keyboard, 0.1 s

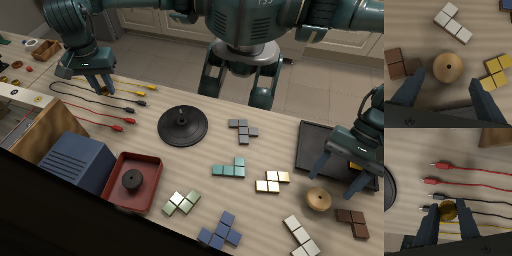R -267 424 434, 0 100 -1, -100 0 -1, 25. L 286 486 175, -33 84 -42, -79 0 62, 66. Base. Camera 555, -4 82 57, 100 5 0

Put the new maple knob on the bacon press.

R> x25 L> a1 f4 s3
